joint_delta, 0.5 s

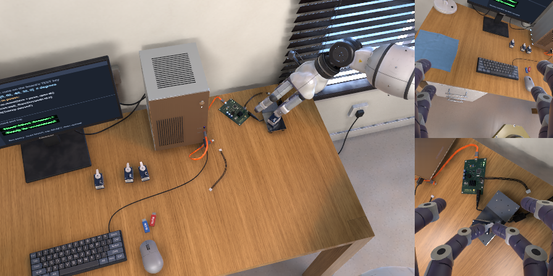R joints 104 76 -116 85 -60 54 -100, 752 -680 85, 36 41 -84, 18 -91 -37, 146, tips 29 -86 235, 29 85 235, -29 29 235, -29 -10 233. L joints 36 68 -9 120 -92 74 -68, 698 457 354, 60 -47 -65, -38 -88 29, 202, tips 29 117 235, 29 -117 235, -29 -117 235, -29 117 235. Torso joints 571. Camera 264 196 1451, 35 -37 -86, -69 -72 3

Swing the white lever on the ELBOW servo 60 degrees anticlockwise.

R469444504405594583260499t500500500i500500500m500496499r500505499 L504498498499499502501500t500500500i500500500m500500500r500500500 T499
